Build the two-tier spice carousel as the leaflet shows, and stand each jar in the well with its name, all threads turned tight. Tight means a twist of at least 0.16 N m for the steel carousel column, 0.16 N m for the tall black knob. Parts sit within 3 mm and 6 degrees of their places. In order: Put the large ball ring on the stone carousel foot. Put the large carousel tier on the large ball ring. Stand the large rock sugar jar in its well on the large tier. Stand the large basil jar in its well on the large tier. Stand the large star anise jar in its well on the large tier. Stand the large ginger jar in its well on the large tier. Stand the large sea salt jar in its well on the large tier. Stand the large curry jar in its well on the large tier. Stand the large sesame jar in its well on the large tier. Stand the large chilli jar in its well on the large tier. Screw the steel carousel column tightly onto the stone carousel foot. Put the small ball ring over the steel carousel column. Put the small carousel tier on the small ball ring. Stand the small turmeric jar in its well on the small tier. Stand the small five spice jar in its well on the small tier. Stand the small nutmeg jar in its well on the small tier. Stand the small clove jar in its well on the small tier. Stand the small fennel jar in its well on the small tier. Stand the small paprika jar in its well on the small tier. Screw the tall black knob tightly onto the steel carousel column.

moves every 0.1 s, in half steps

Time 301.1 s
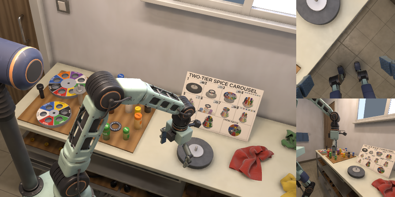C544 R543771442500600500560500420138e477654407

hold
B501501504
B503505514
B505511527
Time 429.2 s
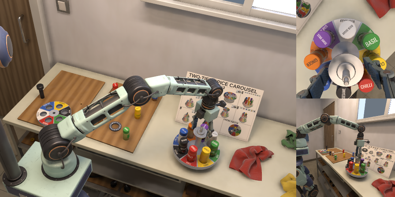C544 R581787489499600500569500427081e501699458

R498500501501382502500
R500500500500384500500
R500500500500384500500
R500500500501382502500
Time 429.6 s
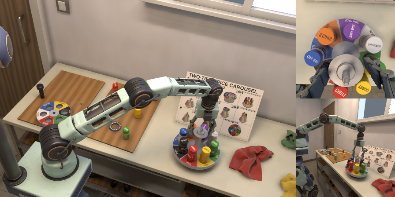C544 R581787489500600499600500509081e502698455

R500502500501384502500
R502500499500384500500
R500498500500382500500
R500500500501384502500
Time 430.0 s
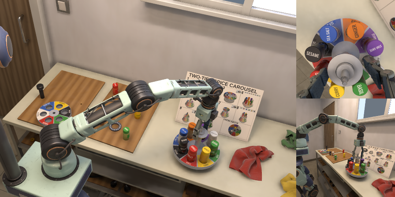C544 R581787489500600499555501584081e504699451

R500502500501384502500
R500500500501384502500
R498500501500394500484
R500500500502432499500
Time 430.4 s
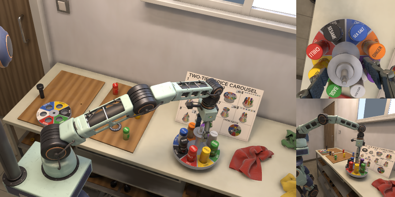C544 R581787489500600499471501596078e506700448

R500500500500478500500
hold
R501500502500508500500
R501500502500550500500
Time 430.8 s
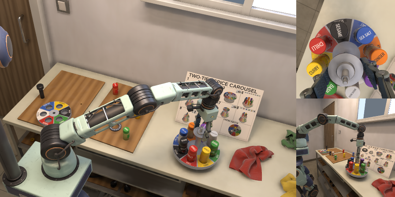C544 R581787489500600499464501593070e506700447

R501500502502594499500
R501500502502614499500
R501500502499616498500
R501500502499618498500
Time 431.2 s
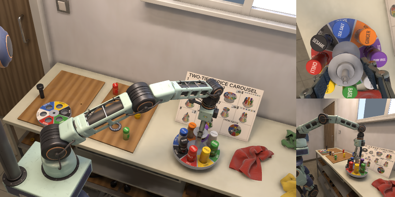C544 R581787489499600499542501591070e504699450

R501500502499616498500
R501500502500618500500
R501500502499618498500
R501500502499616498500
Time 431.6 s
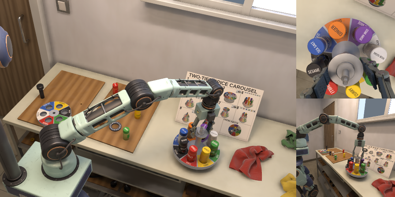C544 R581787489499600499597501523070e503699454

R501500502499616498500
R501500502499616498500
R501500502499618496500e486496524
R501500502499618496500
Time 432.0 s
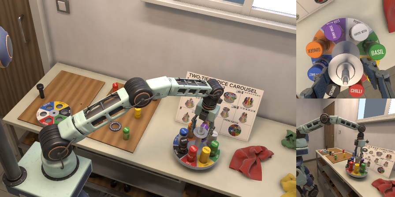C544 R581787489498600500585501447070e501699458

R501500502498614499500
R501500502498616499500
R501500502498618499500
R499500502498620499500
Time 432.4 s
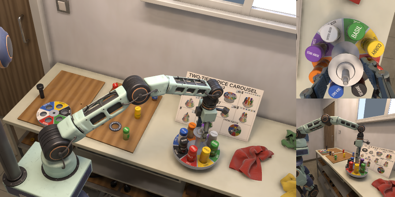C544 R581787489499600500512501401070e500700461

R499500502498616499500
R499500502498616499500
R501500502498616501500
R501500502498618501500
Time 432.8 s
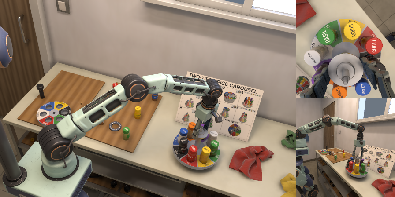C544 R581787489500600500430500429070e498701465

R499500502498616501500
R499500502500618500500
R499500502500616500500
R499500502499618498500
